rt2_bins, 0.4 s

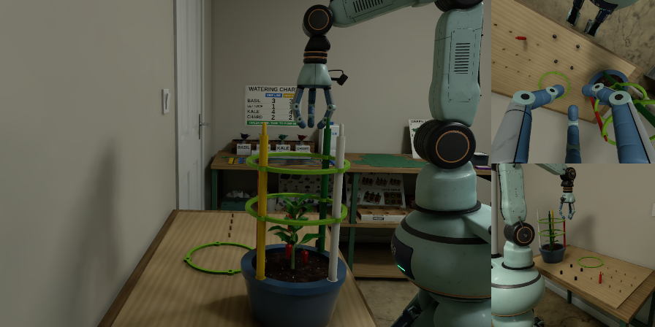R 314 -4 1161, 1 3 -100, 8 100 3, 33, tips 0 -25 147, 21 12 146, -22 13 147. Base. Camera 458 1079 1257, 2 -98 -19, -100 -3 2

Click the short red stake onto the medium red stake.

0 133 66 80 127 130 128 195 128 128 128 128 128 128 128 128 128 128 128 128
